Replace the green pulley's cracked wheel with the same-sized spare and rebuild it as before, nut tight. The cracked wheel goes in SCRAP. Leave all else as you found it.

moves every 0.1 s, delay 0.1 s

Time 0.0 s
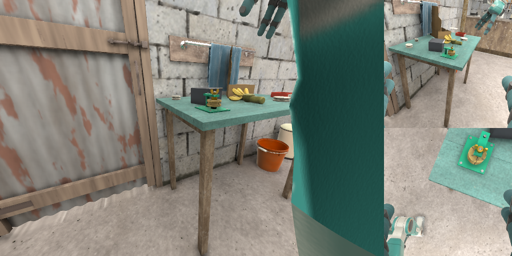C520 R534471331468591527563499577126t500425646i512574647m488574647e617451299 L415466266566514574575497434126t500575645i512426647m488426647e395521188 E452520

hold
R500498500 L500497500
R500492500e501491498 L500491500e498489494
R501484500e502481496 L501483500e497479489
R501477499e502476497 L501477499501500501500e497473490
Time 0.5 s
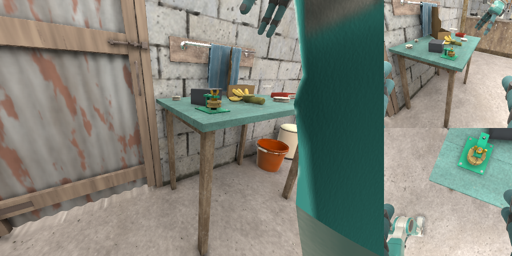C520 R534470331468591527563499577126t500425646i512574647m488574647e617452299 L416465266566514574575497434126t500575645i512426647m488426647e394521187 E452520

R500473499501500501500e500476501 L500473499e496471494
R500475500e501477501 L500475500e498473495
R500478500e501477501 L500477500e500474495
R500477500e500477503 L500477500e500474495
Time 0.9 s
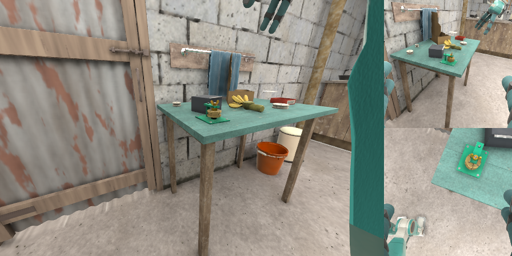C520 R535469330467590528564499577126t500425646i512574647m488574647e618451298 L417463265566514574575498434126t500575645i512426647m488426647e393518183 E452520

R500477500e500478503 L500477500e500474495
R500480500e500479503 L500480500e502476495
R500480500e500479505 L500481500e502476494
R500482500e500481506 L499483500e504477493
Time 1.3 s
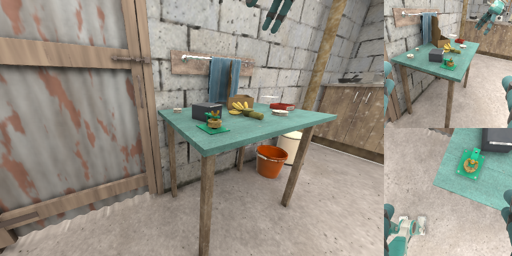C520 R536469329467590528564499577126t500425646i512574647m488574647e620450299 L418464264566514574575499434126t500575645i512426647m488426647e395516180 E452520

R499489501499500499500e500484506 L499490501499500499500e506481492
Re499493505 L499499501e504491494
hold
hold
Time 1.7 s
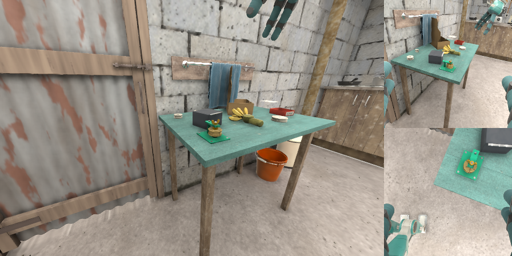C520 R536472329468591527563499577126t500425646i512574647m488574647e620452300 L418468264566514574575497434126t500575645i512426647m488426647e397517177 E452520

hold
hold
E509500
hold
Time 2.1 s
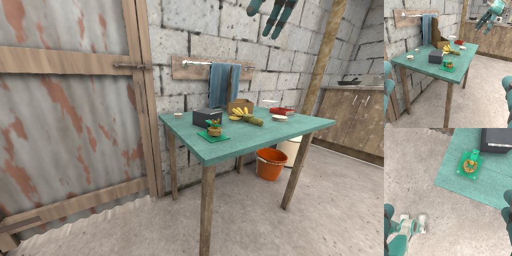C520 R536472329468591527564499577126t500425646i512574647m488574647e620452300 L418467264566514574575497434126t500575645i512426647m488426647e397517177 E452520

hold
hold
hold
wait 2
B501498498
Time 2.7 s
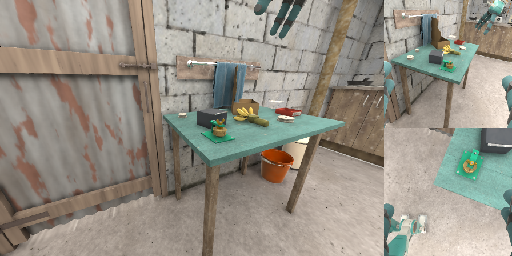C520 R539472328469591528566499575126t500425646i512574647m488574647e622452297 L419467266568514572573497432126t500575645i512426647m488426647e395517180 E454520

B502495496
B503491493
B504487490
B506483487
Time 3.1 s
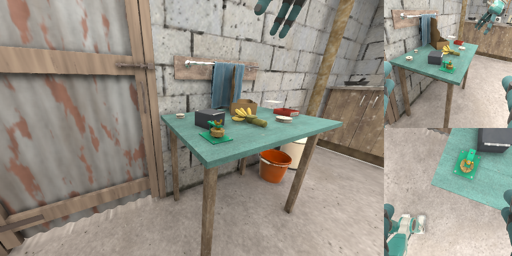C520 R539472328469591528566499575126t500425646i512574647m488574647e622452297 L419467266568514572573497432126t500575645i512426647m488426647e395517179 E454520

B507480485
B508477483
B509474481
B510471478
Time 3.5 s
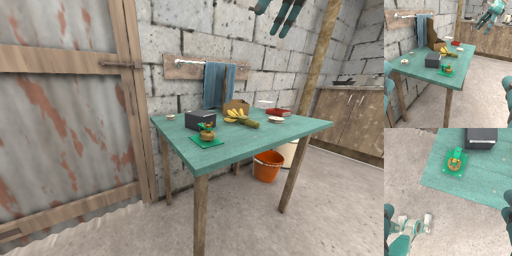C520 R539472328469591528566499575126t500425646i512574647m488574647e621452296 L419467266568514572573497432126t500575645i512426647m488426647e395517178 E454520

B510469476
B511467475
R500500500 B512465473
B512464472
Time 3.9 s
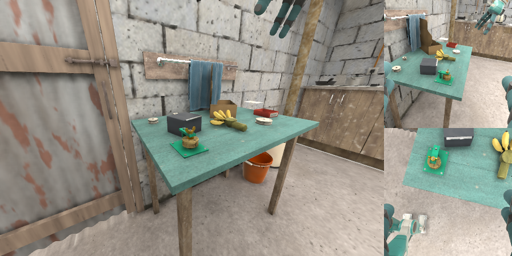C520 R539472328469591528566499575126t500425646i512574647m488574647e621452296 L419467266568514572573497432126t500575645i512426647m488426647e395517177 E454520

B512462471
B513461471
B513461470
B513461470
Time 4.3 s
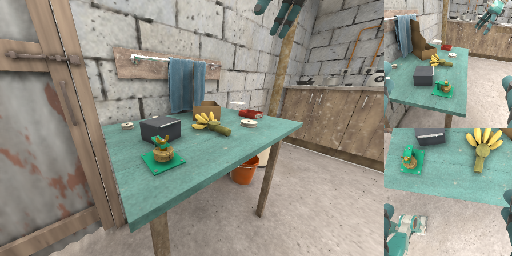C520 R539472328469591528566499575126t500425646i512574647m488574647e620452296 L419467266568514572573497432126t500575645i512426647m488426647e395517177 E454520

B513461470
B513461470
B512462471
B512464472
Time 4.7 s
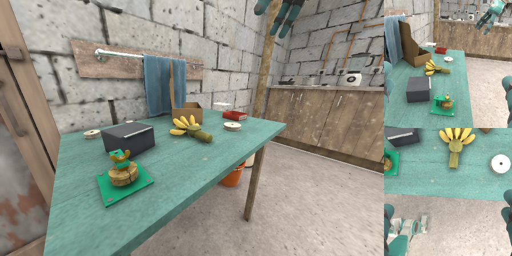C520 R539472328469591528566499575126t500425646i512574647m488574647e620452296 L419467266568514572573497432126t500575645i512426647m488426647e395517177 E454520

B511465474
B511467475
B510469476
B510471478
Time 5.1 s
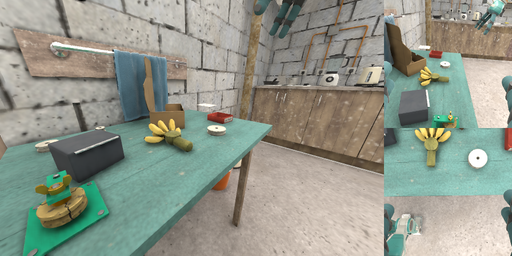C520 R539472328469591528566499575126t500425646i512574647m488574647e622452297 L419467266568514572573497432126t500575645i512426647m488426647e395517180 E454520

B509474481
B508477483
B507481484
B506484487
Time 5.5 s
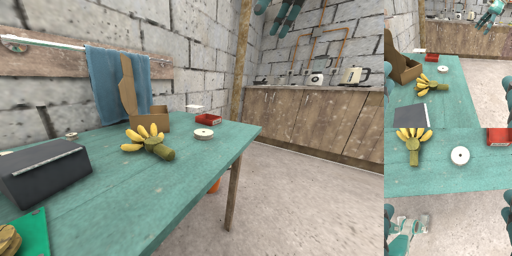C520 R539472328469591528566499575126t500425646i512574647m488574647e622452297 L419467266568514572573497432126t500575645i512426647m488426647e395517180 E454520

B504487490
B503491493
B502495496
hold
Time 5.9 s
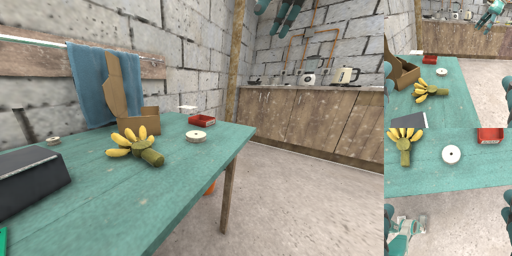C520 R539472328469591528566499575126t500425646i512574647m488574647e622452297 L419467266568514572573497432126t500575645i512426647m488426647e395517180 E454520

hold
hold
hold
hold
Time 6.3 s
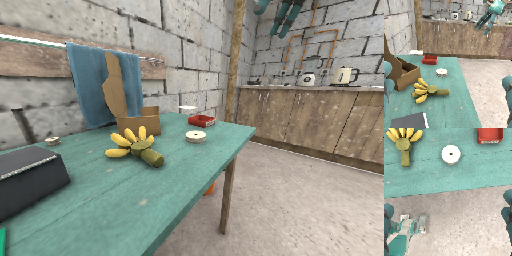C520 R539472328469591528566499575126t500425646i512574647m488574647e622452297 L419467266568514572573497432126t500575645i512426647m488426647e395517180 E454520

E503501
E521504
E551510
E581516
E599520
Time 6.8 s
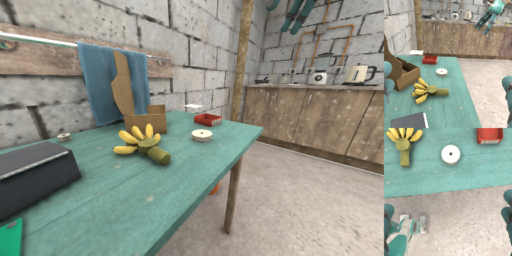C521 R546471324471591530571499570126t500425646i512574647m488574647e627452287 L422467272573514567567497426126t500575645i512426647m488426647e392516188 E459521

E596519
E573514
hold
hold
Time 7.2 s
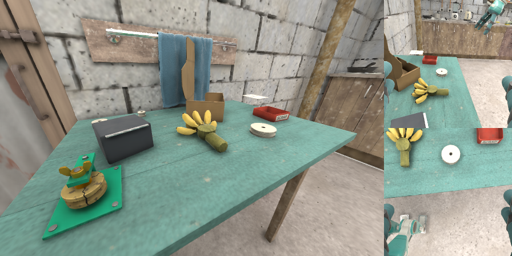C525 R580470299485591539593499537126t500425646i512574647m488574647e640450234 L445465299593514533534497406126t500575645i512426647m488426647e385515233 E481525

hold
hold
hold
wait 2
L502507498499499506500t500492500i500509500m500509500
